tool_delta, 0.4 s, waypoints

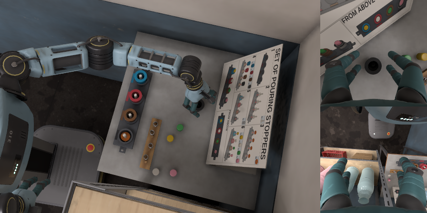R -350 948 -41, 0 100 0, 16 0 99, 112, tips 19 -66 131, 19 66 131, -19 66 131, -19 -66 131. L 149 1224 310, 27 91 -32, -76 -1 -65, 61, tips 19 39 131, 19 -39 131, -19 -38 131, -19 39 131. Base. Camera 1295, -1 97 24, 100 1 0

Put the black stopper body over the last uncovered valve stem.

R500500500500500500500t500500500i500500500m500500500r500500500 L489498526501500500500t500500500i500500500m500500500r500500500 B500500500
